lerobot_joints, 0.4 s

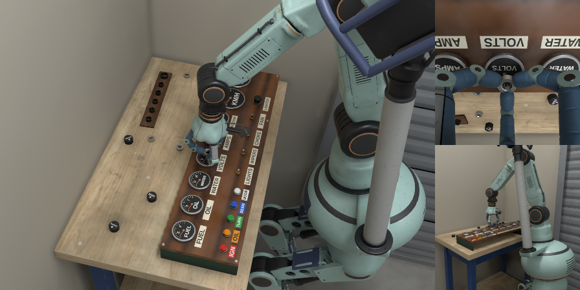R joints -14 2 126 -4 41 -43, 331 82 90, 1 0 -100, 50 87 1, 16, tips 0 -17 131, 13 8 132, -14 8 131. Torso joints 172. Camera 172 896 1084, 11 -65 -75, -97 -22 5
{"j1.pos": -13.7, "j2.pos": 1.8, "j3.pos": 126.0, "j4.pos": -4.2, "j5.pos": 40.9, "j6.pos": -43.5, "grip.pos": 11, "thumb_x.pos": 0.0, "thumb_y.pos": -16.8, "thumb_z.pos": 131.3, "index_x.pos": 13.2, "index_y.pos": 7.7, "index_z.pos": 131.6, "middle_x.pos": -14.1, "middle_y.pos": 7.6, "middle_z.pos": 131.4, "t1.pos": 172.0}

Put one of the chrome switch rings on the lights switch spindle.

{"j1.pos": -21.3, "j2.pos": -7.8, "j3.pos": 138.3, "j4.pos": -6.2, "j5.pos": 39.4, "j6.pos": -34.3, "grip.pos": 1, "thumb_x.pos": 0.0, "thumb_y.pos": -8.8, "thumb_z.pos": 126.6, "index_x.pos": 1.1, "index_y.pos": 1.0, "index_z.pos": 122.8, "middle_x.pos": -1.9, "middle_y.pos": 1.5, "middle_z.pos": 123.2, "t1.pos": 172.0}
